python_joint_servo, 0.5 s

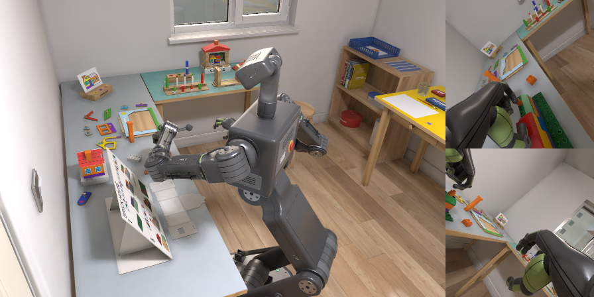R joints -39 31 10 131 -39 -31 60, 377 -382 111, 64 -30 -71, 73 -6 68, 55, tips 15 12 124, 24 81 125, 6 81 125, -10 40 66, -22 39 60. L joints 66 2 -82 69 39 -51 39, 555 -140 88, 10 -6 -99, -79 60 -12, 26, tips 15 -19 106, 16 -75 108, 7 -44 74, -10 -40 66, -22 -39 59. Torso joints 396. Base. Camera -340 1080 1109, 36 -75 -56, -89 -45 3
right.servo_j([-0.674, 0.533, 0.180, 2.281, -0.681, -0.532, 1.052])
right.gripper.move(0.055)
right.move_thumb(0.015, 0.012, 0.124)
right.move_index(0.024, 0.081, 0.125)
right.move_middle(0.006, 0.081, 0.125)
right.move_ring(-0.010, 0.040, 0.066)
right.move_little(-0.022, 0.039, 0.060)
left.servo_j([1.155, 0.029, -1.437, 1.212, 0.683, -0.894, 0.683])
left.gripper.move(0.026)
left.move_thumb(0.015, -0.019, 0.106)
left.move_index(0.016, -0.075, 0.108)
left.move_middle(0.007, -0.044, 0.074)
left.move_ring(-0.010, -0.040, 0.066)
left.move_little(-0.022, -0.039, 0.059)
torso.move(0.396)
base.move(0.000, 0.000, 0.000)

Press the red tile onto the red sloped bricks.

right.servo_j([-0.675, 0.533, 0.180, 2.283, -0.680, -0.533, 1.052])
right.move_index(0.024, 0.082, 0.125)
right.move_ring(-0.010, 0.040, 0.065)
left.servo_j([1.146, 0.035, -1.436, 1.219, 0.666, -0.886, 0.694])
left.gripper.move(0.028)
left.move_thumb(0.019, -0.016, 0.108)
left.move_middle(0.007, -0.044, 0.073)
left.move_ring(-0.010, -0.040, 0.065)
left.move_little(-0.021, -0.039, 0.059)
